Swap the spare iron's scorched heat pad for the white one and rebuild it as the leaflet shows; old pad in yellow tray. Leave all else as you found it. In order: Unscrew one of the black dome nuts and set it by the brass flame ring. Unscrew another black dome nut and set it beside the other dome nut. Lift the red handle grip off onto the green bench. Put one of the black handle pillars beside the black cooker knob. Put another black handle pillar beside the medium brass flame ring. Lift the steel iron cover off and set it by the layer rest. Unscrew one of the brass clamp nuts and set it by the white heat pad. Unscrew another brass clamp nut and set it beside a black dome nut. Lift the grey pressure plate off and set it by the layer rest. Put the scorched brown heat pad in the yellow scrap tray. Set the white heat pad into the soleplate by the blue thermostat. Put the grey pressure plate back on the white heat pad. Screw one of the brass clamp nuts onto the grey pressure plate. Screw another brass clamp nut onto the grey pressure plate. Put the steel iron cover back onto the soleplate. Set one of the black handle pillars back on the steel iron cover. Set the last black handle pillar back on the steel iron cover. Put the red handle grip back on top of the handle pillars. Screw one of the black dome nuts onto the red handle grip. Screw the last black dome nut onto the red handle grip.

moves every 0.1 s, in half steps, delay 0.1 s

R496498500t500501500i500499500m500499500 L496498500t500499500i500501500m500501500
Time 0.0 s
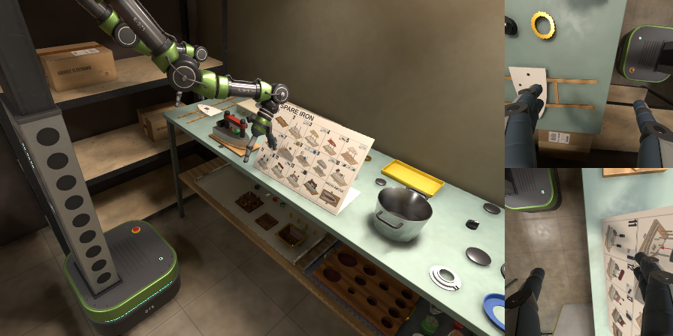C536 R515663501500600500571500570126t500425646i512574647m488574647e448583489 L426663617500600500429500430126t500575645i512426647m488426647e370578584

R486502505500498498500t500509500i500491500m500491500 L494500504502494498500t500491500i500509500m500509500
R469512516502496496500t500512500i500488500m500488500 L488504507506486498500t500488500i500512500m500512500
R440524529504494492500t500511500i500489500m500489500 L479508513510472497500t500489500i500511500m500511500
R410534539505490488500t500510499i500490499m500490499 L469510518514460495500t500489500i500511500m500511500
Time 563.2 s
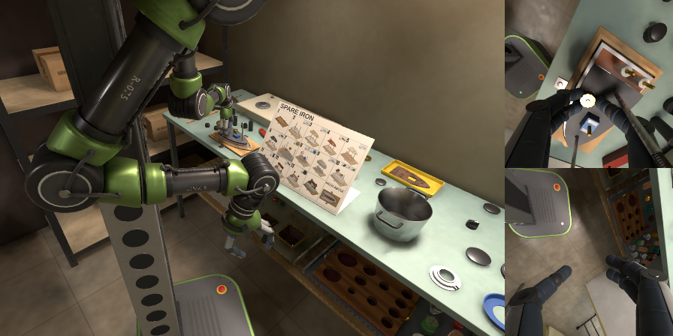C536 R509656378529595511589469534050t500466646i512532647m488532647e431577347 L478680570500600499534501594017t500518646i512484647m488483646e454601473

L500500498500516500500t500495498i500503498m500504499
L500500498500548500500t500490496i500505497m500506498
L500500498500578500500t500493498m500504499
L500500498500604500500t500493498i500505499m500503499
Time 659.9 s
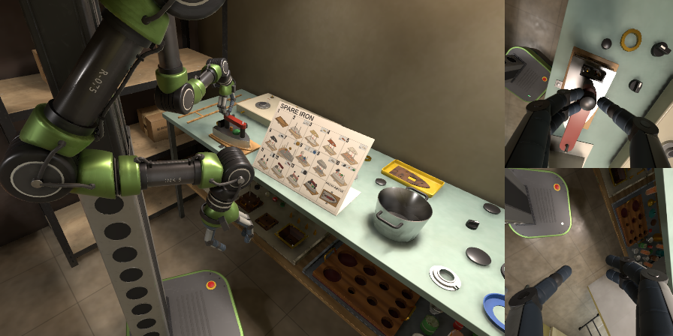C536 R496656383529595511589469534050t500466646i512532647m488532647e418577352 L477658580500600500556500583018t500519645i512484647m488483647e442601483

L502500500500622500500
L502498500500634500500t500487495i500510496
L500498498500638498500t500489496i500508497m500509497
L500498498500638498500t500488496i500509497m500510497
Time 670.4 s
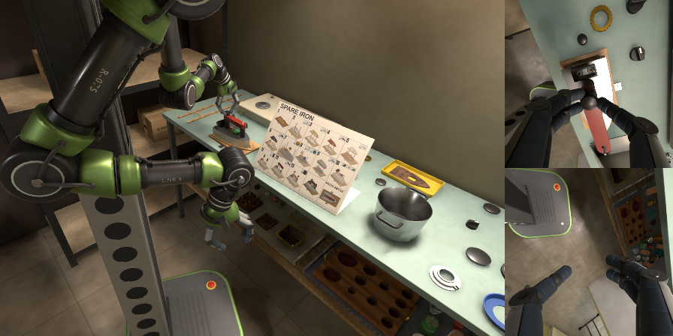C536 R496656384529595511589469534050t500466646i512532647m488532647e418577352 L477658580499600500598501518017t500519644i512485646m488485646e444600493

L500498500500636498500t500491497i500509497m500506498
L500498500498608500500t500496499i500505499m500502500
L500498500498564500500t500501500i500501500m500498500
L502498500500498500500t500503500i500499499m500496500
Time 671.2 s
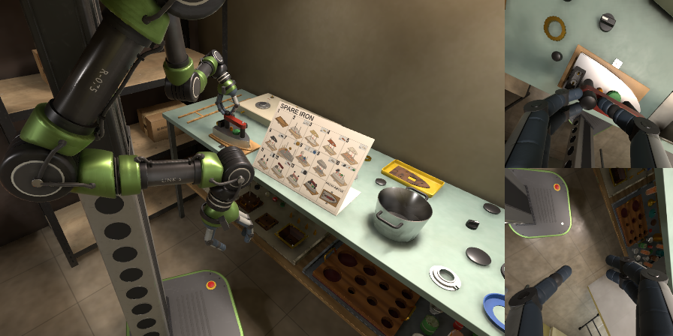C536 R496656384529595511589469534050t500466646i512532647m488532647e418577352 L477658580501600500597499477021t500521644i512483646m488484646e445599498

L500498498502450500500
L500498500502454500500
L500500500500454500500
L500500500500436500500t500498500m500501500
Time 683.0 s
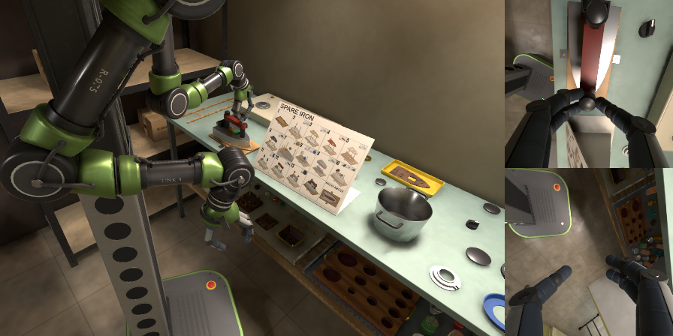C536 R496656383529595511589469534050t500466646i512532647m488532647e418577352 L496655560500600500572500569016t500517644i512484646m488484646e438601475

L500508500
hold
hold
L500502500
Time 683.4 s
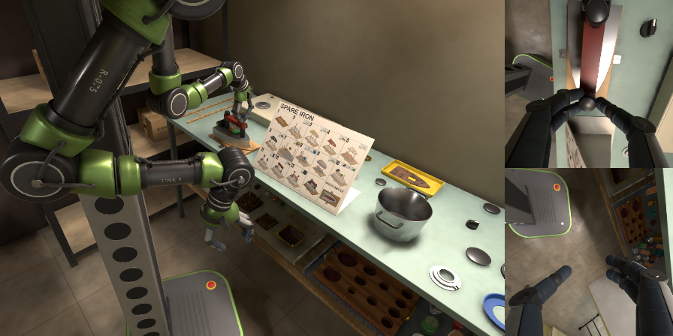C536 R496656383529595511589469534050t500466646i512532647m488532647e418577352 L496656560500600500572500569016t500517644i512485646m488484646e438601475

hold
hold
L500502500t500489497i500510497m500512496
L500506500t500488496
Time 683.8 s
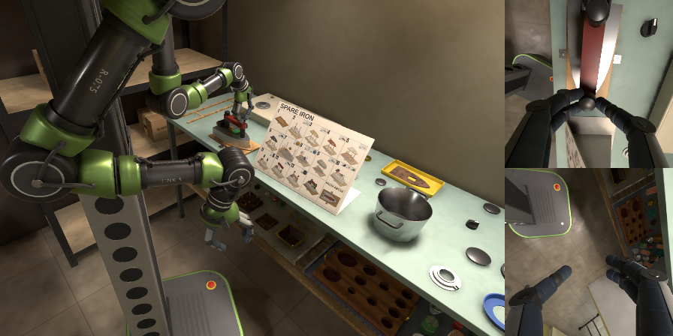C536 R496656383529595511589469534050t500466646i512532647m488532647e418577352 L496656560500600500572500569016t500517644i512485646m488484646e438601475

L500508500i500511496
L500508500500508500500i500510496
L500506498500542500500
L500502498500582500500
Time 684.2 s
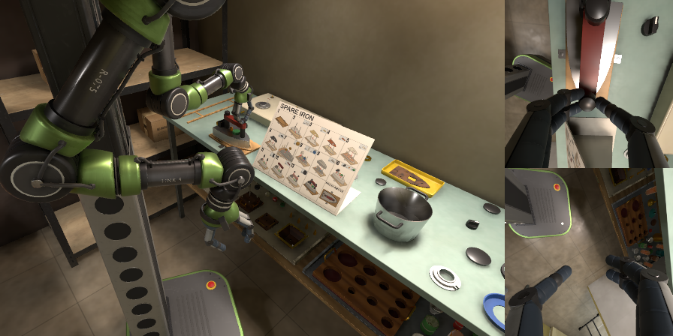C536 R496656383529595511589469534050t500466646i512532647m488532647e418577352 L496658560500600500577500564015t500517645i512485646m488484646e438601475

L500500498500612500500
L500500498500626500500
L500500498500632498500
L498500498500634498500
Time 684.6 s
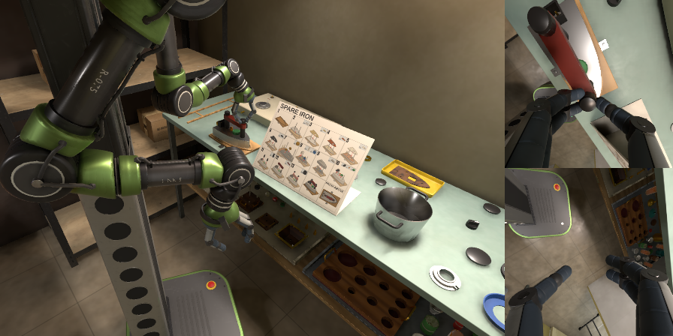C536 R496656383529595511589469534050t500466646i512532647m488532647e418577352 L496658560499600501600501498015t500517645i512486646m488485646e442601482

L498500498498634498500
L498500498498628500500t500490497i500507498m500509497
L498500498498592500500t500496499i500503499m500503499
L498500500498546500500t500501500i500499500m500499500
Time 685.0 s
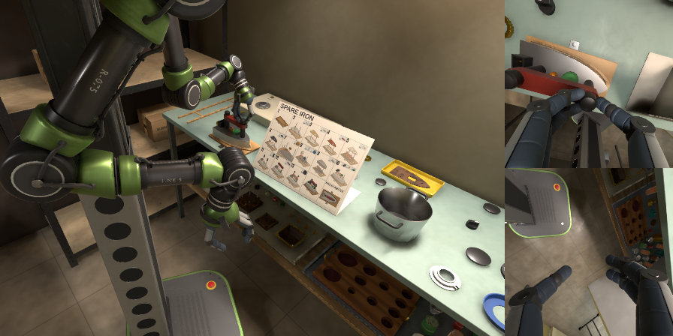C536 R496656383529595511589469534050t500466646i512532647m488532647e418577352 L496658560501600501577500436015t500517645i512485646m488485646e446600491

L498500500498476502500t500502500i500498500m500498500
L498500500500418502500t500503500i500497500m500497500
L498500500500380502500
L498500498500366500500
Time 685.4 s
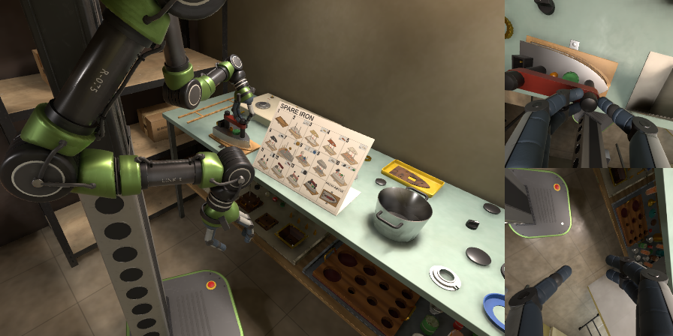C536 R496656384529595511589469534050t500466646i512532647m488532647e418577352 L496658560499600500591501458022t500521646i512483646m488482646e445601489

L498498500502362498500
L500498500502362498500t500499500i500499500m500499500
L500498500502368498500i500499500m500499500
L500498500502374500500t500499500i500500501m500501500
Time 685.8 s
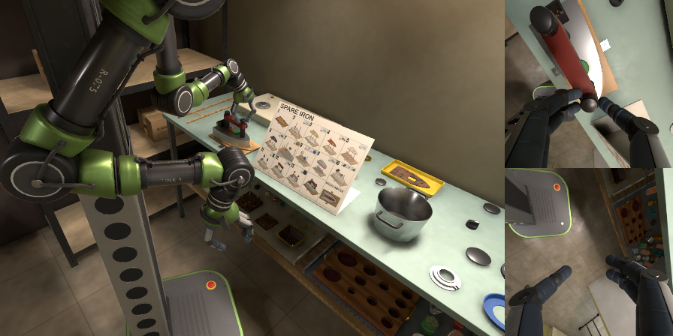C536 R496656383529595511589469534050t500466646i512532647m488532647e418577352 L496658560499600500592501539023t500521646i512482646m488481647e440601477

L502500500502404498500t500501500i500504500m500505500
L502500500502446498500t500501500
Li500506500m500505500
Li500505500m500500499
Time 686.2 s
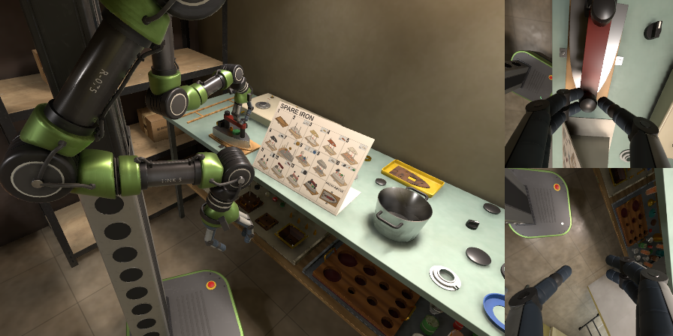C536 R496656383529595511589469534050t500466646i512532647m488532647e418577352 L496658560500600500568500573021t500522646i512485647m488483647e438601474

L502500500500524500500t500497499i500502499m500503499
L502502500500564500500t500492498i500504498m500506498
L502502500500600500500t500488496i500508496m500510497
L502500500500622500500t500488496m500510497
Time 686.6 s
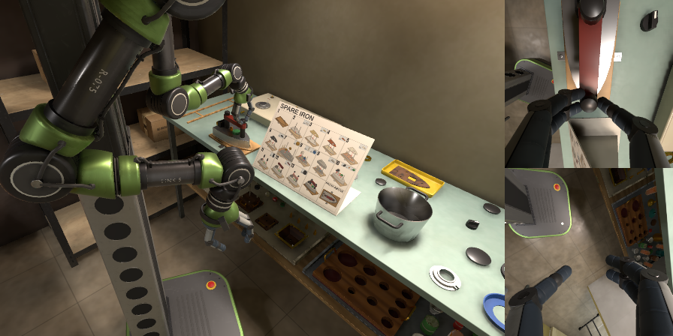C536 R496656383529595511589469534050t500466646i512532647m488532647e418577352 L496658560499600500587501550016t500519645i512486646m488485646e439601476

L500500498500632500500i500508497
L500498498500636498500t500493498i500505498m500506498
L500498498500638498500
L500498498500638498500
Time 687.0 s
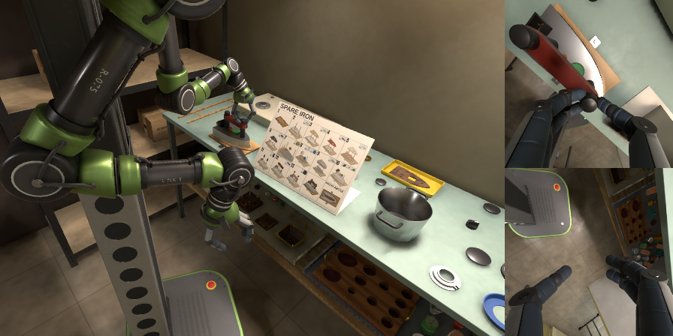C536 R496656384529595511589469534050t500466646i512532647m488532647e418577352 L496658560499600501598501483015t500519645i512487646m488486646e443601483

L500498498498620500500t500495499i500503499m500504499
L500498498498578500500t500499500i500501500m500501500
L500498498498520500500t500501500i500499500m500499500
L498500500500450500500t500503500i500498500m500498500
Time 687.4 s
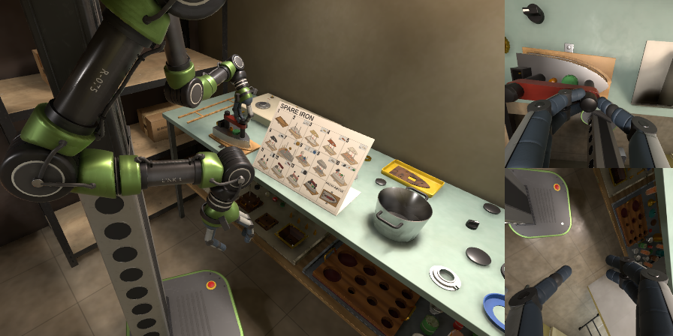C536 R496656384529595511589469534050t500466646i512532647m488532647e418577352 L496658560500600500569500428017t500520645i512486646m488484647e448600494

L498500500500400500500
L498498498500372500500i500498500
L500498498500364500500
L500498500502362500500
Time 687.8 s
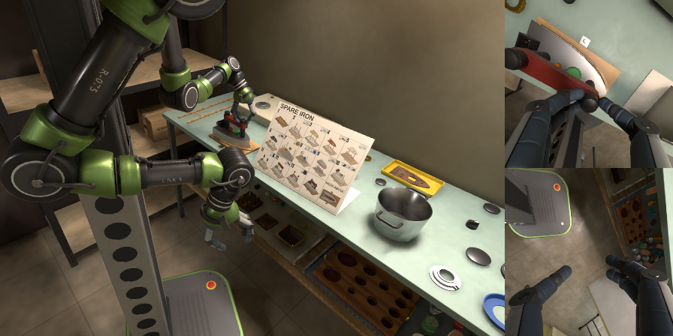C536 R496656383529595511589469534050t500466646i512532647m488532647e418577352 L496658560499600500599501486022t500522645i512484646m488483647e443601484

L502498500502364498500t500498500i500497500m500497500
L500498502504370498500i500497500
L502498502504382498500t500501500i500504500m500505500
L502498500502420498500i500504500m500505500
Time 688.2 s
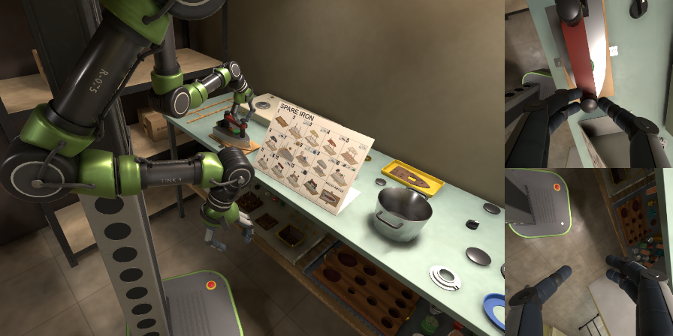C536 R496656383529595511589469534050t500466646i512532647m488532647e418577352 L496658560499600500580501561022t500521645i512482646m488481647e439601475

hold
Li500504500m500500499
L500500500500506500500t500498500i500501500m500504499
L500500500500540500500t500493498i500504498m500507497
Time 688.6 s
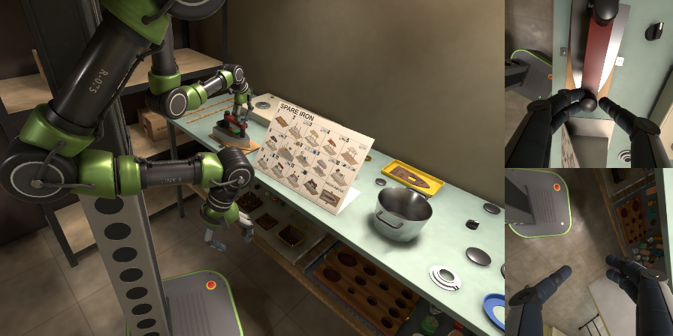C536 R496656383529595511589469534050t500466646i512532647m488532647e418577352 L496658560500600500568500573022t500523645i512486647m488483647e438601474

L500500500500578500500t500488496i500508496m500511496
L502500500500610500500t500487495i500509496m500512495
L502498500500628500500m500510496
L502498500500636498500
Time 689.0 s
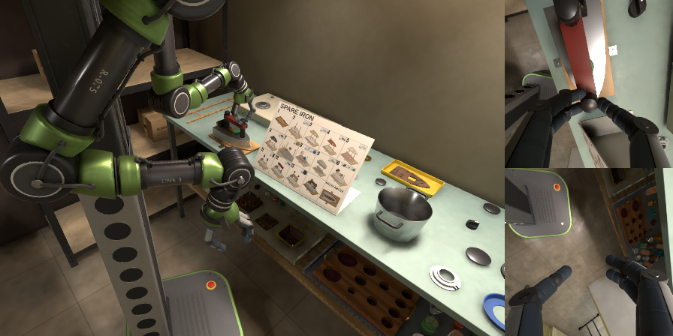C536 R496656383529595511589469534050t500466646i512532647m488532647e418577352 L496658560499600500597501526015t500519644i512487645m488486646e441601478

L500498500500638498500t500492498i500506499m500508498
L500498498500636498500t500493498i500505499m500507498
L500496498500634498500t500492497i500506498m500508497
L500498498498604500500t500490496i500507497m500509496
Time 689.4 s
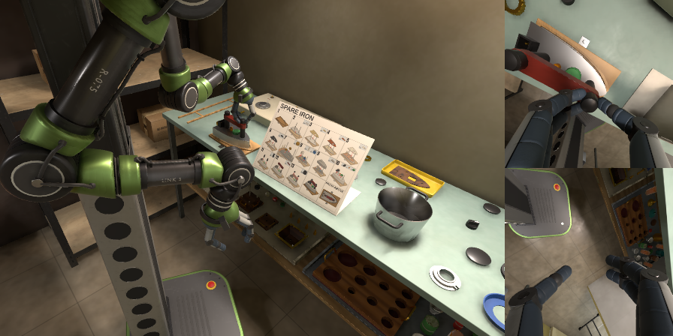C536 R496656383529595511589469534050t500466646i512532647m488532647e418577352 L496658560500600501585501447016t500519644i512487646m488486646e446601490

L500498498498560500500t500492498i500506498m500507498
Lt500493498i500505498
hold
hold
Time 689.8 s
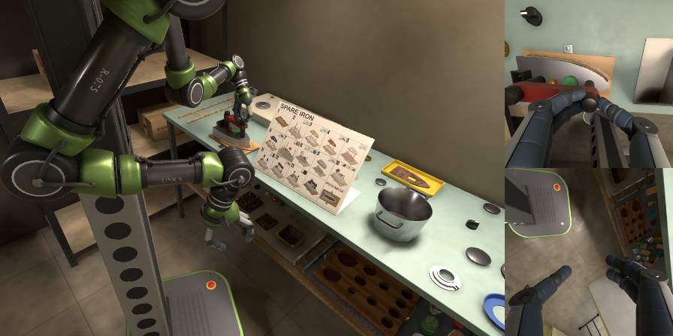C536 R496656384529595511589469534050t500466646i512532647m488532647e418577352 L496658560501600501568500426016t500519644i512487646m488486647e448600494

hold
Lt500494498i500505498
L500498498500494500500t500497499i500502499m500503499
L500498498500456500500t500501500i500499500m500499500
L500498498500410500500t500502500i500498500m500498500
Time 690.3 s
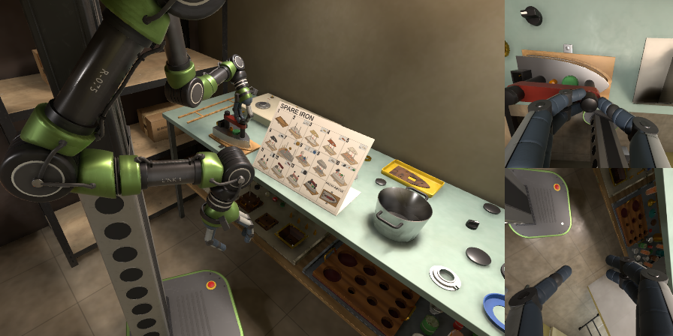C536 R496656384529595511589469534050t500466646i512532647m488532647e418577352 L496658560500600500569500428016t500520644i512487646m488485647e447600493

L500498498500378500500t500502500i500498500m500498500
L500498498500366498500
L500498498500362498500i500499500
L500498500502362498500
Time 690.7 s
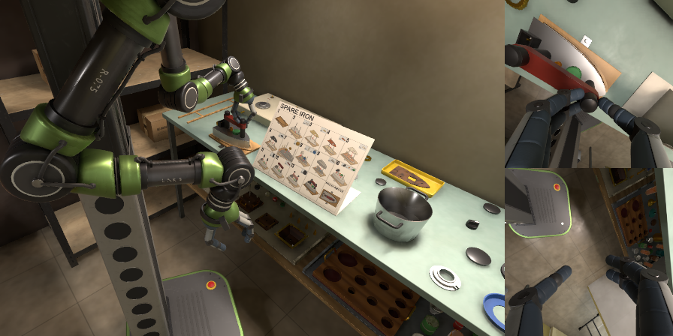C536 R496656383529595511589469534050t500466646i512532647m488532647e418577352 L496658560499600500600501490021t500522645i512485646m488483647e442601482

L500498500502368500500t500498500
L500498502502376500500t500501501i500500501m500502500
L502498502504408498500t500502501i500499501m500506500
L502498502504448498500
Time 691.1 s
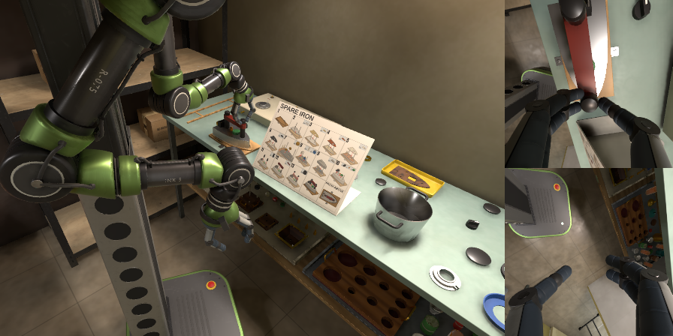C536 R496656383529595511589469534050t500466646i512532647m488532647e418577352 L496658560499600499582501557021t500522645i512484646m488483647e439601476

L502498500t500497499i500502499m500504498
L502500500500498500500t500491497i500507497m500508496
L502500500500530500500t500486495i500510496m500512494
L502500500500570500500
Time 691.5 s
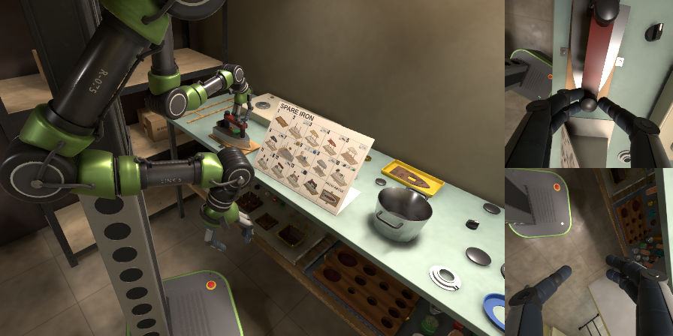C536 R496656383529595511589469534050t500466646i512532647m488532647e418577352 L496658560500600500568500574019t500520644i512486646m488484647e438601474

L500498500500604500500t500491498m500510497
L502498500500622500500t500494499i500505499m500507498
L502498500500632498500t500492498i500506498m500508497
L500498498500636498500t500491497i500507498m500509497
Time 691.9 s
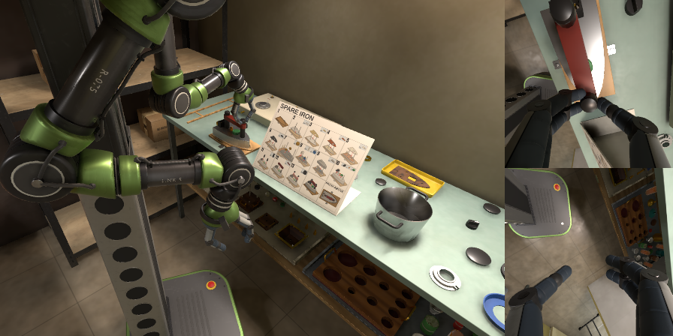C536 R496656383529595511589469534050t500466646i512532647m488532647e418577352 L496658560499600500598501522016t500519644i512487646m488485647e441601480

L500500498500638498500t500494498i500505498m500508497
L500500498500638500500
L500498498498616500500t500496499i500503499m500504499
L500498498498574500500t500499500i500501500m500501500
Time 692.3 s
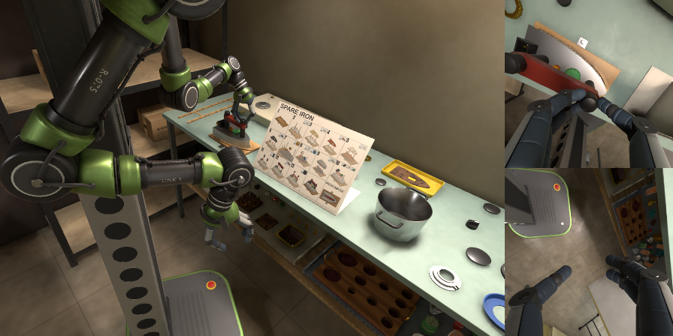C536 R496656384529595511589469534050t500466646i512532647m488532647e418577352 L496658560500600501582501443016t500519644i512487646m488485647e447600492

L500498498498512500500t500501500i500499500m500499500
L498500498500444500500t500502500i500498500m500498500
L498500498500396500500
L500498500500370500500
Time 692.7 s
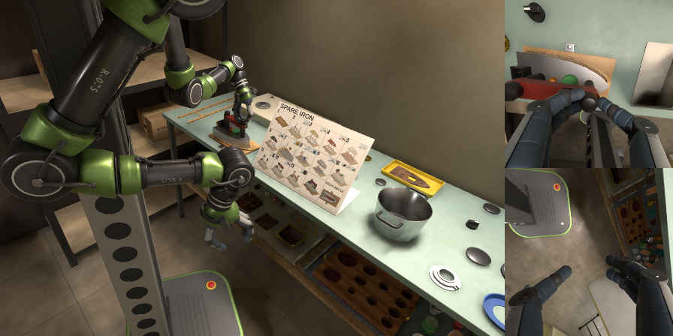C536 R496656384529595511589469534050t500466646i512532647m488532647e418577352 L496658560500600501581500442020t500521645i512485646m488483647e446601490

L500498500500364500500i500499500
L500498500500362500500
L500498500502364498500
L500498500504370498500t500499500i500499500m500499500
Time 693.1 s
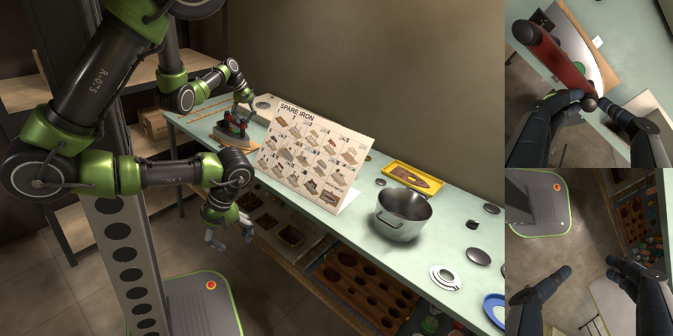C536 R496656383529595511589469534050t500466646i512532647m488532647e418577352 L496658560499600499598501519021t500521645i512484646m488482647e441601479

L502498502504386498500t500502501i500504501m500506500
L502498502502424498500
Lm500503500
L502498500t500499500i500501500m500503499
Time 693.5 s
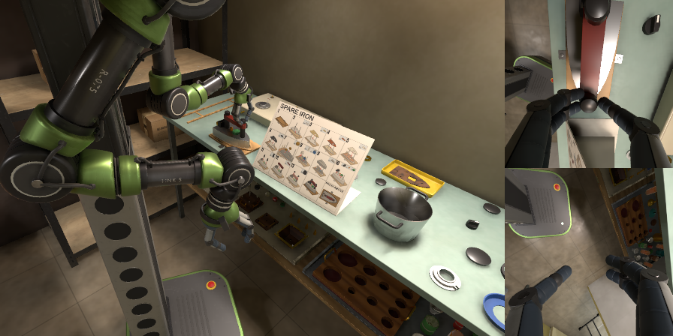C536 R496656383529595511589469534050t500466646i512532647m488532647e418577352 L496658560500600500569500572021t500523645i512486647m488483648e438601475

L502500500500508500500t500494498i500504498m500508497
L502500500500546500500t500488496i500508496m500512495
L502500500500584500500t500486495i500511495m500514494
L502498500500614500500t500489496
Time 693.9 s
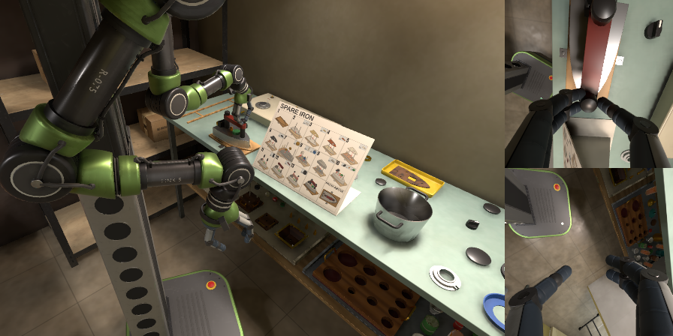C536 R496656383529595511589469534050t500466646i512532647m488532647e418577352 L496658560499600500577500564016t500519644i512488646m488485647e439601475

L502498500500628500500t500489496
L502498498500634498500m500512496
L502498498500636498500
L500498498498638498500
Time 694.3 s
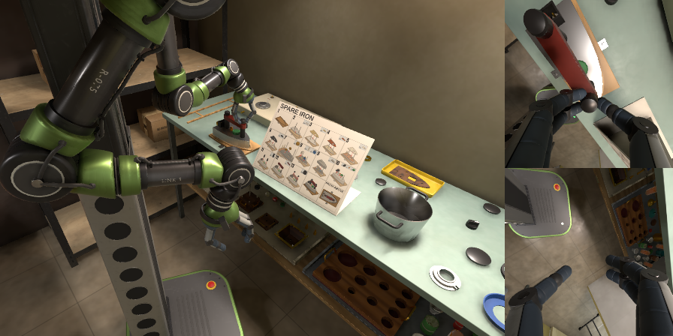C536 R496656384529595511589469534050t500466646i512532647m488532647e418577352 L496658560499600501600501493015t500519644i512488646m488485647e443601484

L500496498498634500500t500491497i500508497m500510497
L500496498498600500500t500496499i500503499m500504499
Lt500501500i500499500m500499500
L500498498500484500500t500502500i500498500m500498500
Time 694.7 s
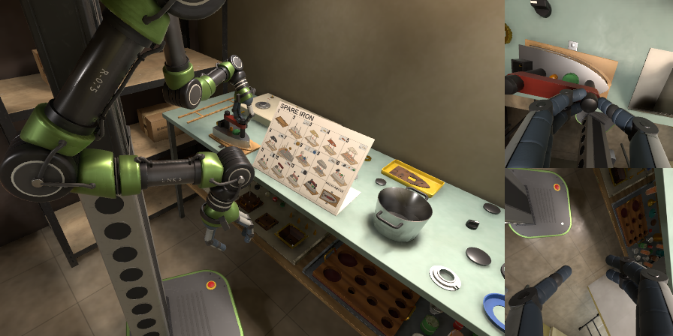C536 R496656384529595511589469534050t500466646i512532647m488532647e418577352 L496658560500600501574500432015t500519644i512488646m488485647e447600493

L498498498500424500500t500502500i500498500
L498498498500382500500
L498498498500366498500
L500498498500362498500
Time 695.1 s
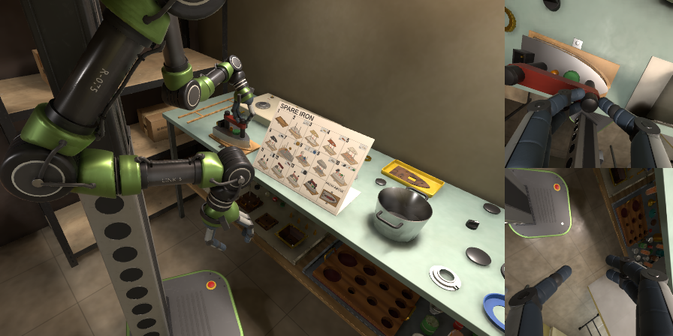C536 R496656383529595511589469534050t500466646i512532647m488532647e418577352 L496658560499600500594501466021t500522644i512485646m488483647e444601486

L500500500502362498500
L500500500502366500500t500499500
L502498500502372500500t500497500
L502498502504400498500t500502501m500507499
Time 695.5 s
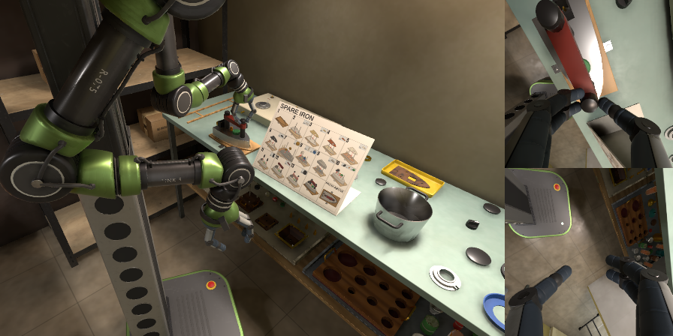C536 R496656383529595511589469534050t500466646i512532647m488532647e418577352 L496658560499600499589501546021t500522645i512485646m488483647e439601476

L502498502504442498500
L502498500t500499500i500502500m500504499
Lt500492498i500506498m500508497
L502498500500522500500t500487496i500510497m500512495
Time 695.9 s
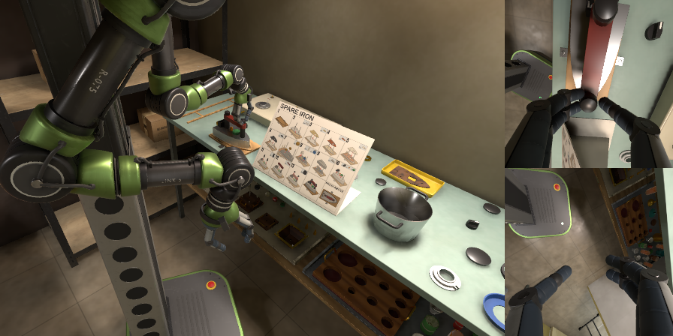C536 R496656383529595511589469534050t500466646i512532647m488532647e418577352 L496658560500600500568500573020t500522645i512485646m488483648e438601474

L502500500500560500500t500488496i500510496m500512495
L500500500500596500500t500489496i500510496m500513495
L502498500500620500500t500493498i500507498m500509497
L502498500500632498500
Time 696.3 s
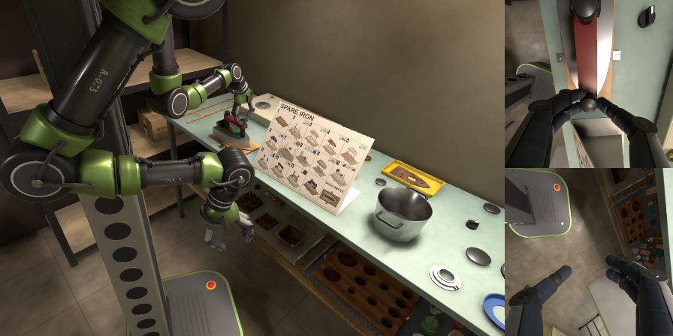C536 R496656383529595511589469534050t500466646i512532647m488532647e418577352 L496658560499600500590501544015t500519644i512488646m488485647e440601477

L502498500500636498500t500492498m500509497
L500498498500636498500t500493498m500509497
L500498498500636500500t500492498
L500498498498624500500t500492497i500507497
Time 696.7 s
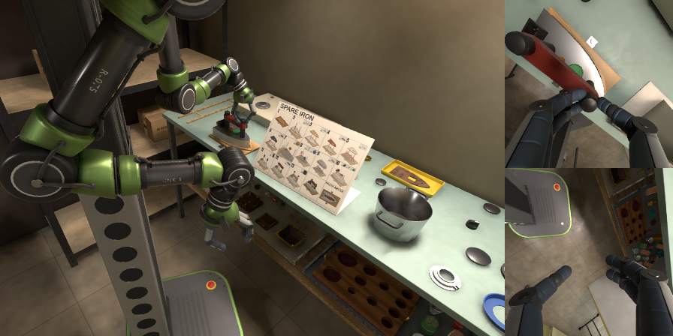C536 R496656384529595511589469534050t500466646i512532647m488532647e418577352 L496658560500600501594500465015t500519645i512488646m488485647e445601488

L500498498498582500500m500508497
L500498498498540500500
hold
hold
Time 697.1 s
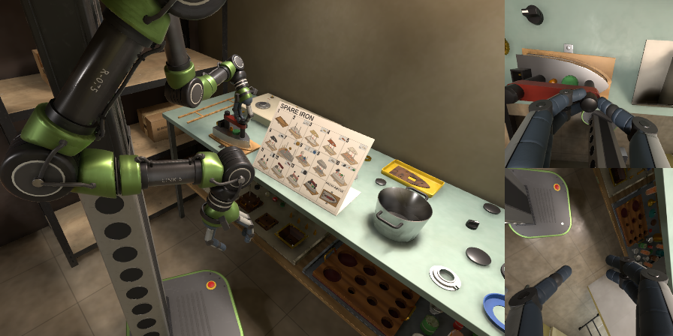C536 R496656384529595511589469534050t500466646i512532647m488532647e418577352 L496658560501600501568500427015t500519644i512488646m488485647e448600494

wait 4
L498498496
hold
hold
Lt500495498i500504498m500506498
L498496496500494500500t500499500i500501500m500501500
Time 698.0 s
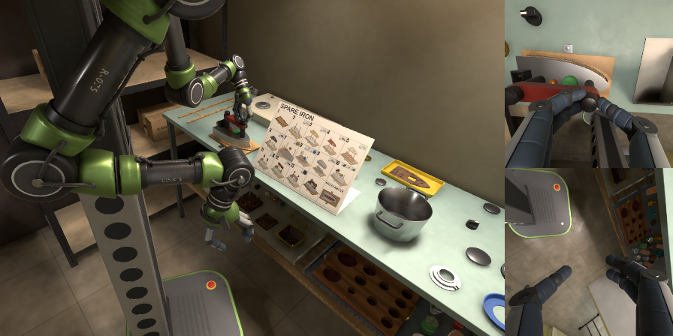C536 R496656384529595511589469534050t500466646i512532647m488532647e418577352 L496658560500600500568500426015t500519644i512487646m488485647e448600494

L498498498500456500500t500501500i500499500m500499500
L498498498500410500500t500502500i500498500m500498500
L498498498500376500500t500502500i500498500m500498500
L500498498500364500500i500498500
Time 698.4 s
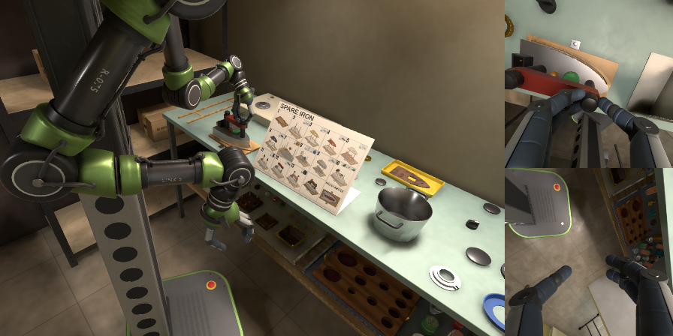C536 R496656384529595511589469534050t500466646i512532647m488532647e418577352 L496658560499600500592501460020t500522645i512485646m488483647e445601488

L500498498500362498500t500501500
L500498500502362498500
L500498500502368498500i500496500m500496500
L502498502504374498500i500501500m500503499
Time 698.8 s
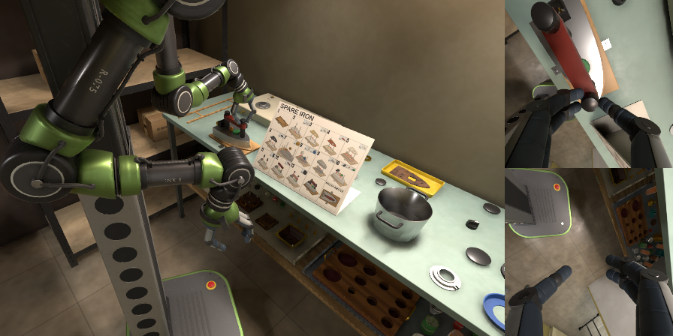C536 R496656383529595511589469534050t500466646i512532647m488532647e418577352 L496658560499600499595501531022t500523645i512484646m488482647e441601479

L504496502504408498500t500501500i500504500m500507499
Li500504500m500507499
L502498500i500504500m500501499
L500500500500498500500t500499500i500501499m500503498
